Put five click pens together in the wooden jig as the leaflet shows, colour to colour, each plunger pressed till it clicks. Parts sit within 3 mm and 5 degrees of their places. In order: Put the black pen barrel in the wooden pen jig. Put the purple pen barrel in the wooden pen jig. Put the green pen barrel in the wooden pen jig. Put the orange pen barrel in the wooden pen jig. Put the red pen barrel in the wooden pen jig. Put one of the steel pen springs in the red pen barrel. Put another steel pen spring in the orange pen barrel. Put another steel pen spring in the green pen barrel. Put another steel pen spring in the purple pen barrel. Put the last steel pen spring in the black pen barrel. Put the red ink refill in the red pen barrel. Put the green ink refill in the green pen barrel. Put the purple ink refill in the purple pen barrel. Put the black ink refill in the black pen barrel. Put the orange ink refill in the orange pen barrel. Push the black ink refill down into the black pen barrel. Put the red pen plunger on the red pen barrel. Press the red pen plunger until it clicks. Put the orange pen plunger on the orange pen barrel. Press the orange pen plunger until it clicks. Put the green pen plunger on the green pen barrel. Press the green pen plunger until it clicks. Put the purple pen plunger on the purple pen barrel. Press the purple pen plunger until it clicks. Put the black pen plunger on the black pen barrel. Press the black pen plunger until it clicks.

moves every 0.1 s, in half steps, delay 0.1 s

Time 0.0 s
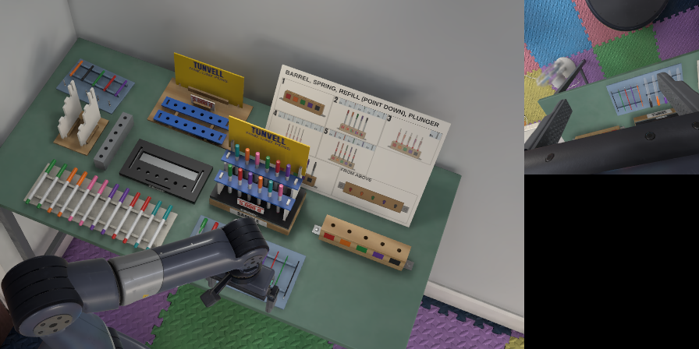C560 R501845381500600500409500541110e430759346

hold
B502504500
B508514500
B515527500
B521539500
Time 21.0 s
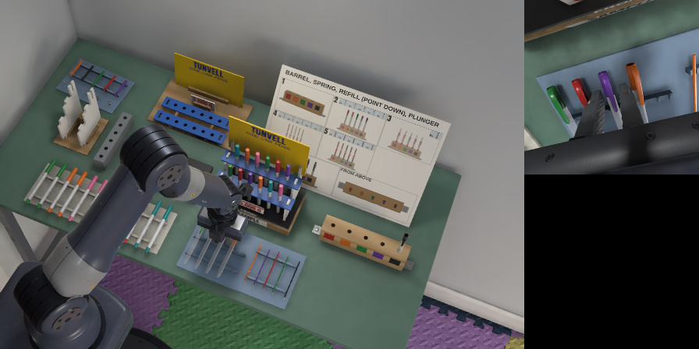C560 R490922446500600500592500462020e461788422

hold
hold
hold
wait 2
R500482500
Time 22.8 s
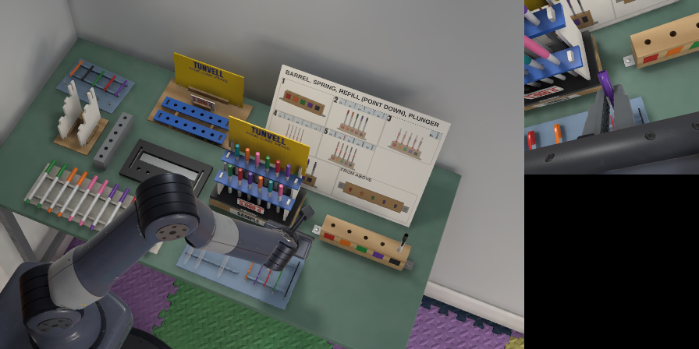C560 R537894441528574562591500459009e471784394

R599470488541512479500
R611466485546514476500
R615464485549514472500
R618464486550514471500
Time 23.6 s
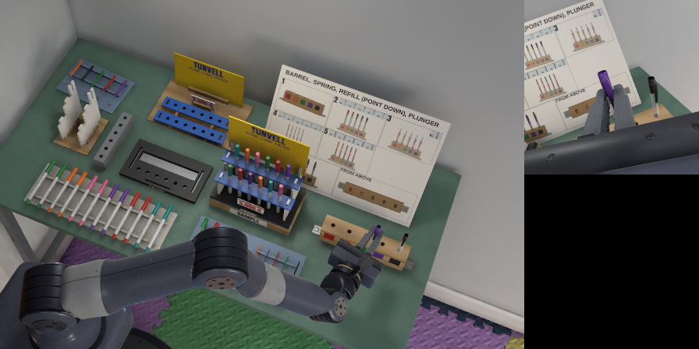C560 R583882437556507583583500444009e494815385

R530504533512500493500
R517506532
R510506524
R505504516
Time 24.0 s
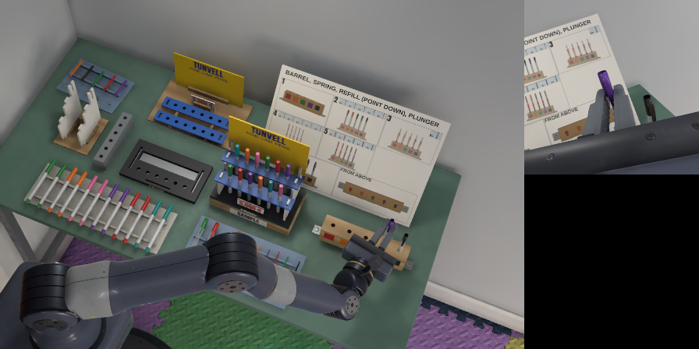C560 R588883443556501583583500444009e496823389

hold
hold
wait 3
R496496500
hold
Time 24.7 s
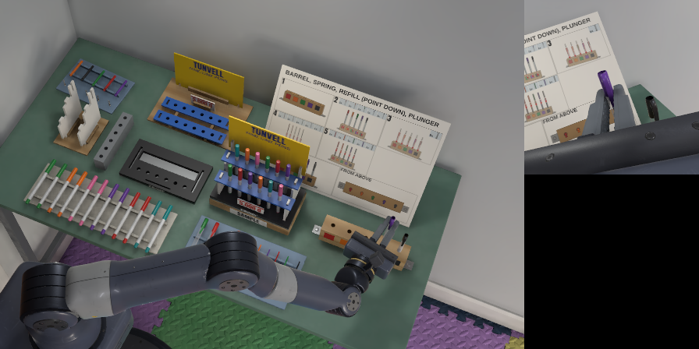C560 R588884444556501583583500444009e496823389

hold
hold
R499500498502500499500
hold
R500504500
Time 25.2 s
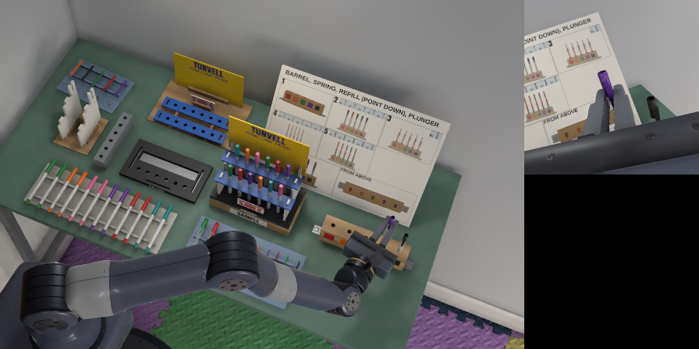C560 R588884443556500583583500444009e497824389

R500506500
R497510499
R496510500
R494510501
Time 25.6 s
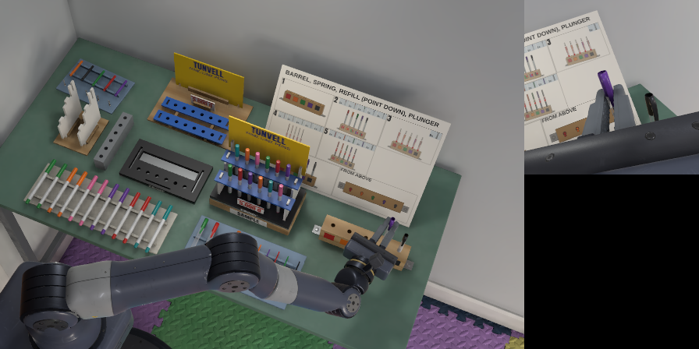C560 R588886443556500583583500444009e497825389

R495508503
R497508502
R497510502
R497510502
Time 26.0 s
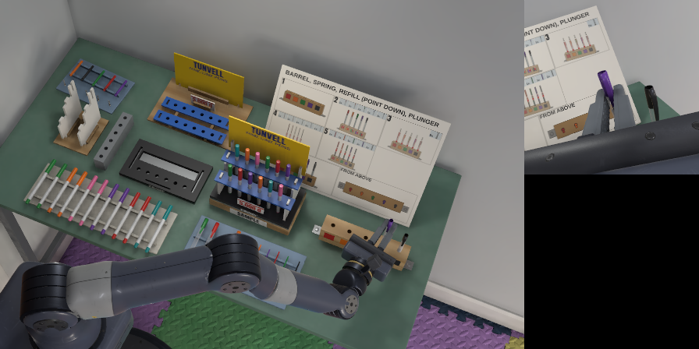C560 R588888444556500583583500444009e497827389

R497510502
R500510500
R502510499
hold
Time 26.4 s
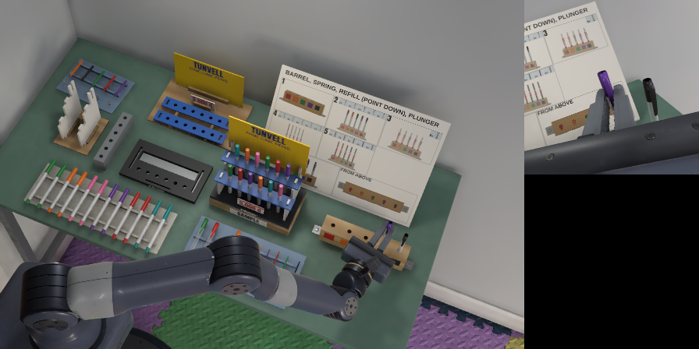C560 R588890443556500583583500444009e498829389

hold
R498500501
R498508501
R498518501
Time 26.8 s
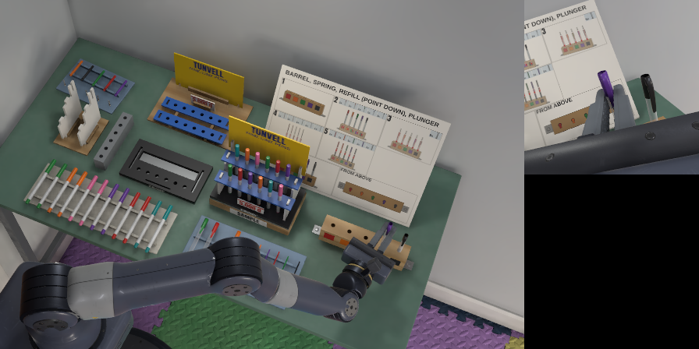C560 R588892443556500583583500444009e498830389

R498520501
R498516501
R497508499
R498504501500500500511
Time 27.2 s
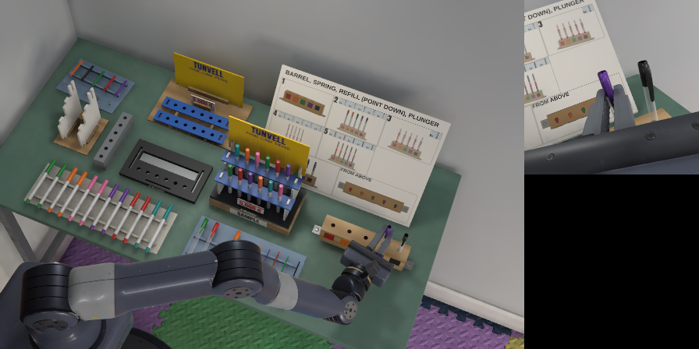C560 R588895443556500583583500444009e499833389

hold
hold
hold
R497498495
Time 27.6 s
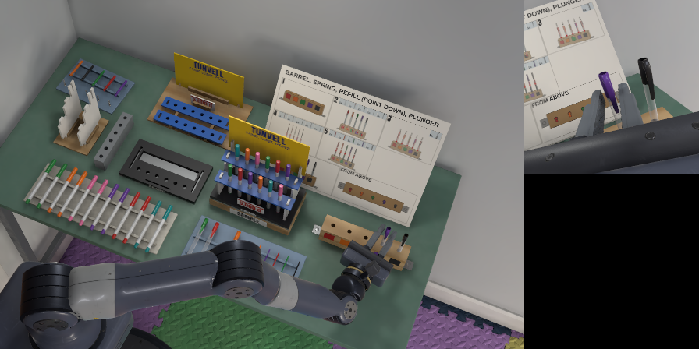C560 R588896444556500583583500444020e499833389

R486494481
R473490465498500501504
R454492453488500507500
R433496452475500516500
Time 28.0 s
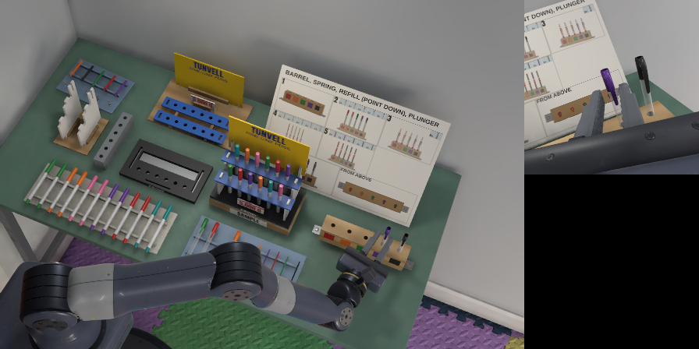C560 R583895437556505583583500444024e498826385

R409504471463494523500
R389514496454488528500
R378518512451484531500
R374520517450482529500
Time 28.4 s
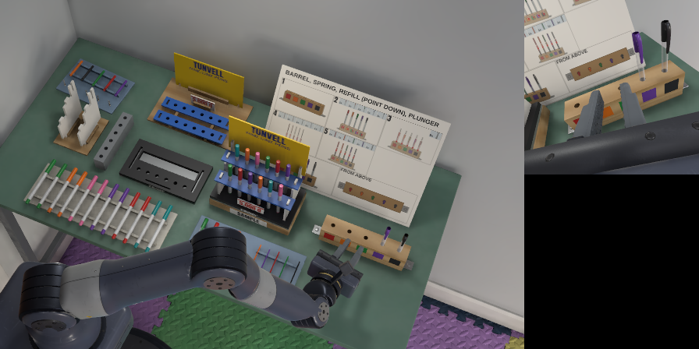C560 R561897434546540579586500450024e488803385

R374520517449482527500
R380518515451484523500
R396514515458486519500
R411512513464488518500
